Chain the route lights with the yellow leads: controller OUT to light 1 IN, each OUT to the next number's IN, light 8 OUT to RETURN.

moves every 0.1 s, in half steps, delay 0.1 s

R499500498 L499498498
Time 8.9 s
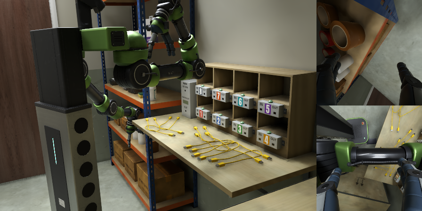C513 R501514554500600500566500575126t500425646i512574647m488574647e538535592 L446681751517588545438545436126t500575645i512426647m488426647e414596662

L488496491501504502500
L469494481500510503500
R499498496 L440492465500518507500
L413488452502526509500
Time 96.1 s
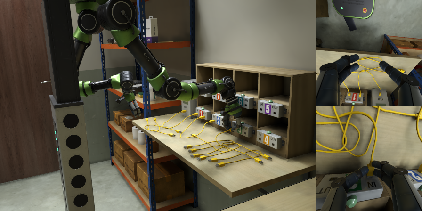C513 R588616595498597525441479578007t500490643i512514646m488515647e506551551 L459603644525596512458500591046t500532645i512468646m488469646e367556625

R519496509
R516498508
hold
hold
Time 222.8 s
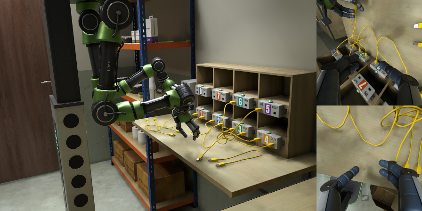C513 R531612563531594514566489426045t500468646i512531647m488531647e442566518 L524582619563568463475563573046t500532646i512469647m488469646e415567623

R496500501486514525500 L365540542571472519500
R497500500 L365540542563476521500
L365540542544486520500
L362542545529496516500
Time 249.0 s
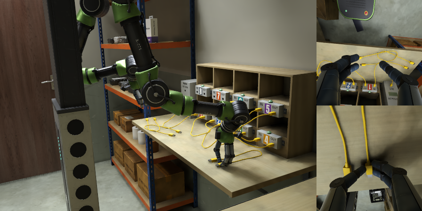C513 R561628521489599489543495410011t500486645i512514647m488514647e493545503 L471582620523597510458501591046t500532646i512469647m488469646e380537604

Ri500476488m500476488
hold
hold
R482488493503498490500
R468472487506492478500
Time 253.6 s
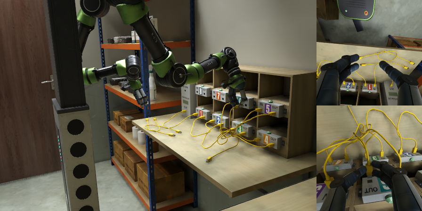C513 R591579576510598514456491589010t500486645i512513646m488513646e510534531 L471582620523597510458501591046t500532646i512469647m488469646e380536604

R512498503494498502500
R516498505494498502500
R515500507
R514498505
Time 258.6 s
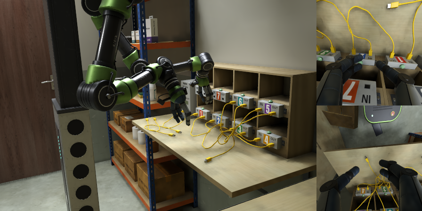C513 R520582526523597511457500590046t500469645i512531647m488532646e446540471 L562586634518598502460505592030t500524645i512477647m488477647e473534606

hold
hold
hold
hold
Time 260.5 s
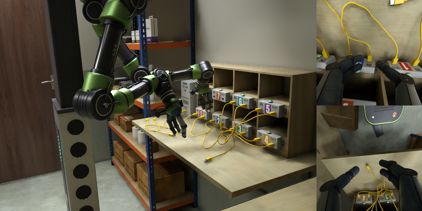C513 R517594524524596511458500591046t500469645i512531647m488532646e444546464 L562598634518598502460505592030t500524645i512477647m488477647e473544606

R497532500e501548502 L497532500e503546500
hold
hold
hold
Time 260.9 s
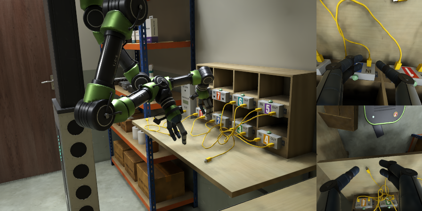C513 R517600523524596511458500591046t500469645i512531647m488532646e444555464 L562604634518598502460505592030t500524645i512477647m488477647e473552606

hold
hold
L485504493
L477508489
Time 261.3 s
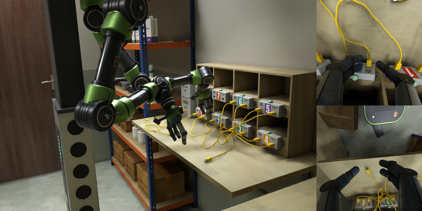C513 R517600523524596511458500591046t500469645i512531647m488532646e444555465 L562604634518598502460505592030t500524645i512477647m488477647e473552606

L493520498
L520528510
L539528519
R498500501 L539522519
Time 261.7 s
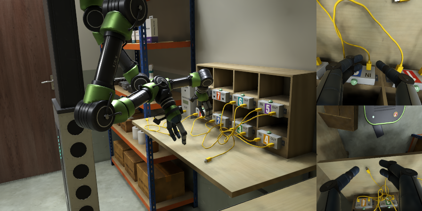C513 R516600523524596511458500591046t500469645i512531647m488532646e444555465 L562608634518598502460505592030t500524645i512477647m488477647e472553606

L524512512
hold
hold
hold
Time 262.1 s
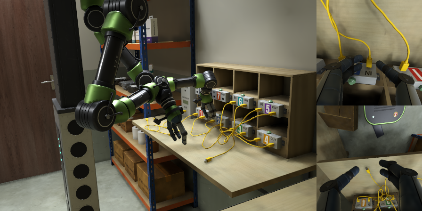C513 R517601524524596511458500591046t500469645i512531647m488532646e444555464 L566610636518598502460505592030t500524645i512477647m488477647e478549607

hold
hold
hold
hold
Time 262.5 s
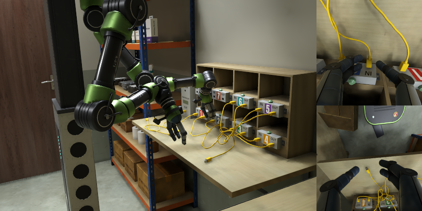C513 R516600524524596511458500591046t500469645i512531647m488532646e444555464 L566610636518598502460505592030t500524645i512477647m488477647e477549607

L502508503t500497500i500505500m500504500
L509518506t500496500m500505500
L513526508t500496500i500505500m500505500
L516526508t500496500i500505500m500505500
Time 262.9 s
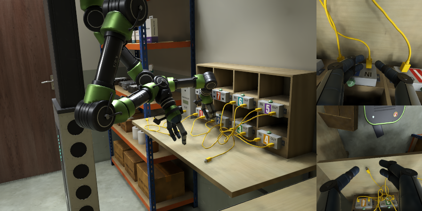C513 R516600524524596511458500591046t500469645i512531647m488532646e444555464 L567612636518598502460505592024t500521645i512481647m488480647e478549608

L512522506t500496500i500505500m500505500
L509516506t500496500i500505500m500505500
L504508502t500496500i500506500m500505500
Lt500496501i500501500m500501500
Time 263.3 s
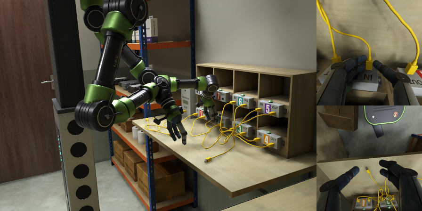C513 R517601524524596511458500591046t500469645i512531647m488532646e444555464 L570616637518598502460505592014t500517645i512486647m488485647e482546608

Lt500495498i500505498m500505498
Lt500484492i500514494m500513494
Lt500474485i500522489m500522490
L498500501t500472484i500524488m500524489
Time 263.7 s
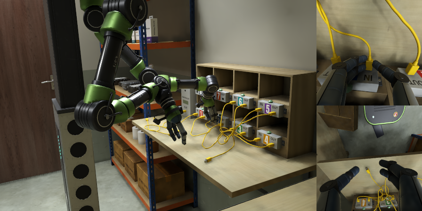C513 R516600524524596511458500591046t500469645i512531647m488532646e444555464 L570616637518598502460505592011t500515645i512487647m488487646e482546608

Li500525488m500524489
Lt500474485
Lm500524488
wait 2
L501498504497502500500
L503496508494506502500
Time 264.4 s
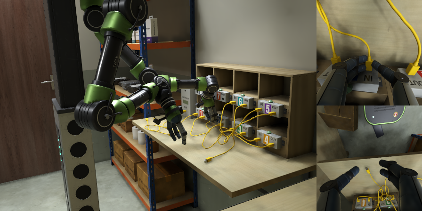C513 R516601523524596511458500591046t500469645i512531647m488532646e444555464 L570616637518598502460505592009t500513644i512488646m488487646e482546608

L506496508
L509496508495504504500
L512496509498502501500
L513496511
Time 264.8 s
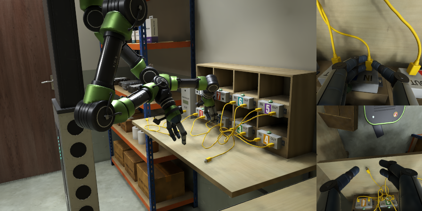C513 R516600523524596511458500591046t500469645i512531647m488532646e444555465 L570616638516599498463507593009t500513644i512487647m488487646e484544609

L514498509
L516496511
hold
hold
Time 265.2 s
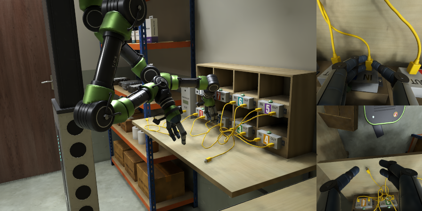C513 R516600523524596511458500591046t500469645i512531647m488532646e444555465 L570616638515599498464507593009t500513644i512487647m488487646e485543610

hold
L506496505t500486494i500513495m500512495
L498496501t500500501i500501500m500501500
Lt500501500i500499500m500499500
L498498501t500502500i500498500m500498500
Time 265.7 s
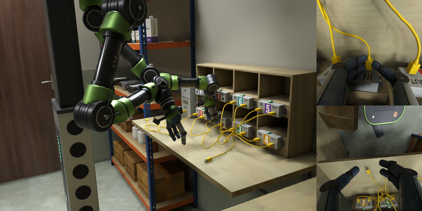C513 R516600523524596511458500591046t500469645i512531647m488532646e444555465 L570616638515599498464508593011t500513644i512486647m488486647e484544610

L497498500t500503499i500497499m500497499
L493492498500500497500t500509500i500491499m500492499
L480478490503498490500t500518501i500483499m500482500
L464464482504492482500t500513501i500486500m500484500
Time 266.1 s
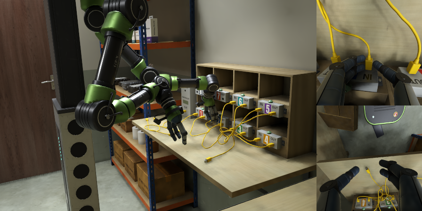C513 R517601524524596511458500591046t500469645i512531647m488532646e444555465 L570616638516599498463508593019t500518644i512482647m488482646e483545610

L448458464505476469500t500508501i500492500m500491500
L444458447502458459500i500498500m500498500
L447470432498442450500m500501500
L453482426492432446500
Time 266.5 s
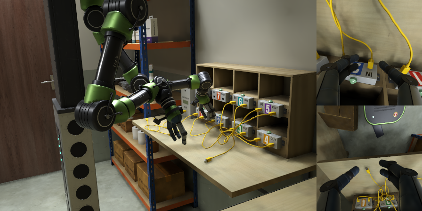C513 R517600524524596511458500591046t500469645i512531647m488532646e444555464 L564609633531595503455512588046t500531645i512469647m488468646e468555606

L460492422484426447500
L465496422474426452500
L466498420465424459500
L467498418458424466500
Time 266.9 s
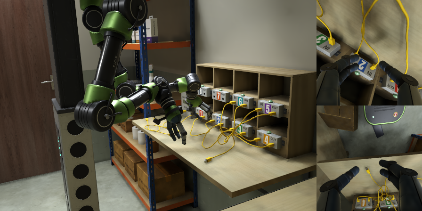C513 R516600524524596511458500591046t500469645i512531647m488532646e444555465 L557607620555582515430536561046t500531645i512469647m488469646e453562601

L469498414451424477500
L474500410446426488500
L480500408442426495500
L484500407440426499500
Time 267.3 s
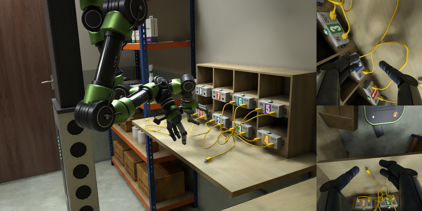C513 R516601524524596511458500591046t500469645i512531647m488532646e444555465 L552606606560577520420559513046t500532645i512469647m488469646e447563599

L486500406441426504500
L487502405440428507500
L488504407441428514500
L490504408443428520500
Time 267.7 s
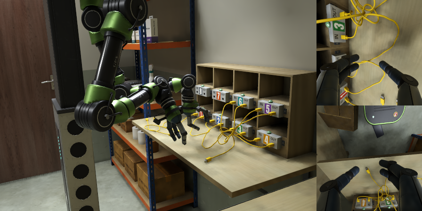C513 R517601524524596511458500591046t500469645i512531647m488532646e444555465 L549607590551584517426553459046t500532645i512469647m488469646e449563598

L492502409449428528500
L494500410454428536500
L494502415464428546500
L498502420473430555500
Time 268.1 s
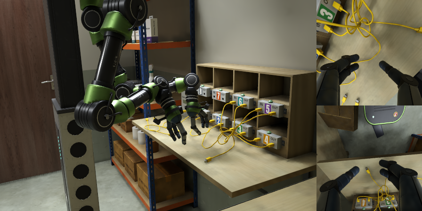C513 R516600524524596511458500591046t500469645i512531647m488532646e444555465 L547608574532595508447525419046t500532645i512469647m488469646e454561596

L500502423483430557500
L503502423490428557500
L503506423495422551500
L506508421496418542500
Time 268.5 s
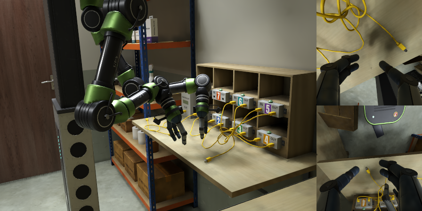C513 R517601524524596511458500591046t500469645i512531647m488532646e444555465 L546609560497600503482502402046t500532645i512469647m488469646e466556592

L510510418497412530500
L512512419496410518500
L513516423496412508500
L512522432497422502500
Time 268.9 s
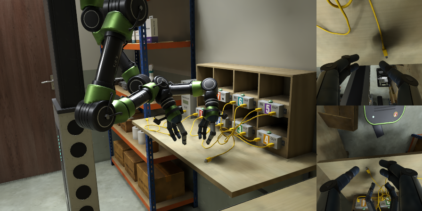C513 R517601523524596511458500591046t500469645i512531647m488532646e444555465 L547611546475597494532502405046t500532645i512469647m488469646e472552588

L509532451497440500500
L506540471498460497500
L501532487
L498518497499492498500
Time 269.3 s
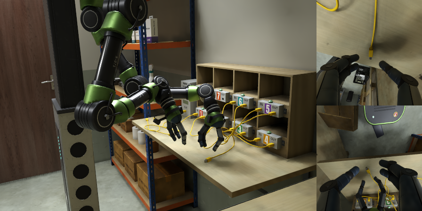C513 R516600523524596511458500591046t500469645i512531647m488532646e444555465 L549615536478596484564502423046t500532645i512469647m488469646e468554586

hold
hold
hold
hold
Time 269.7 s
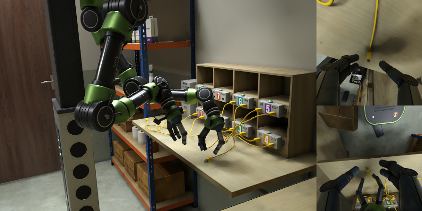C513 R517601524524596511458500591046t500469645i512531647m488532646e444555465 L550618535479596482568501427046t500532645i512469647m488469646e468554586

hold
hold
hold
L500498503
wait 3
L498510501t500496500i500504500m500504500
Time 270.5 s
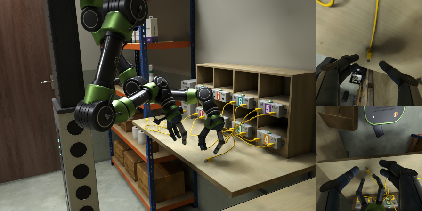C513 R517601523524596511458500591046t500469645i512531647m488532646e444555465 L550618535479596482568501427046t500532645i512469647m488469646e468554586

L498524501500502500500t500495500i500505500
L497536502t500495500i500505500m500504500
L498538501t500495500i500505500m500504500
L497532500t500495500i500505500m500504500
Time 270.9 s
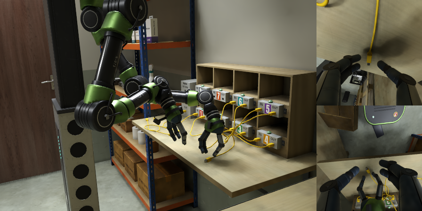C513 R517601523524596511458500591046t500469645i512531647m488532646e444555465 L550623536479596482568501426037t500527645i512473646m488473646e469553586

L497526500t500495500i500505500m500504500
L496518501t500495500i500505500m500504500
L497512502t500495500i500505500m500504500
L498506501t500495500i500505500m500504500
